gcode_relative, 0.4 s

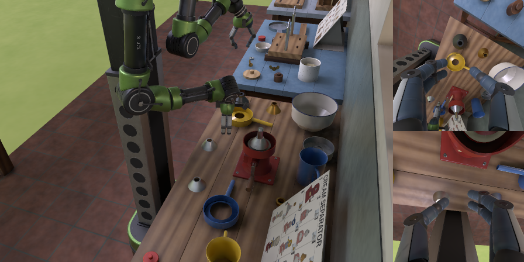R 249 24 168, 0 -4 -100, 25 -97 4, 34, tips 0 -26 145, 12 25 147, -12 25 147. L 203 441 350, 0 0 -100, 94 34 0, 40, tips 0 29 146, 12 -28 146, -12 -28 146. Base. Camera 540 -1064 1041, -29 73 -62, 94 34 -3

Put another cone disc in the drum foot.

T1 G91 G1 X-51.5 Y17.3 Z-53.3 A1.4 B0.1 C3.6 S33.8
T2 G91 G1 X0.0 Y0.0 Z0.0 A0.0 B0.0 C0.0 S40.1
